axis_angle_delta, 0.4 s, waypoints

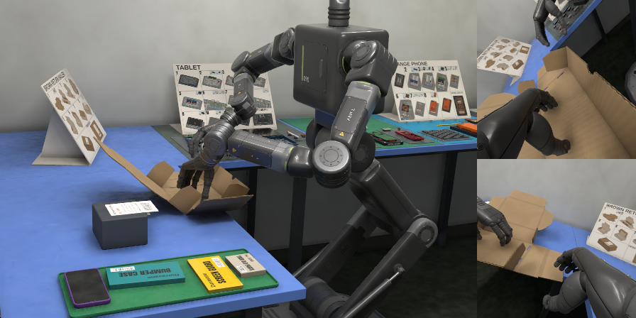R 341 -197 59, 27 36 -89, 96 -14 24, 60, tips 15 9 124, 21 84 126, 4 84 125, -12 85 122, -27 87 109. L 453 46 17, 15 0 -99, -7 100 -1, 71, tips 14 -4 124, 19 -89 125, 4 -92 125, -12 -93 122, -28 -94 108. Base. Camera 1020 1662 623, -38 -88 -28, -92 38 4

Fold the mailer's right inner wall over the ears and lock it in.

right position: 0.3 -5.4 -5.6; rotation: 0.92 0.30 -0.26 7.7; gripper: 6.0; thumb: 0.0 0.0 0.0; index: 0.0 0.0 0.0; middle: 0.0 0.0 0.0; ring: 0.0 0.0 0.0; little: 0.0 0.0 0.1
left position: -0.3 0.2 -1.3; rotation: 0.34 0.82 -0.46 0.8; gripper: 7.4; thumb: 0.1 0.2 0.0; index: 0.2 -0.3 0.0; middle: 0.0 0.0 0.0; ring: 0.0 0.0 0.0; little: 0.0 0.0 0.0
base: 0.0 0.0 0.0
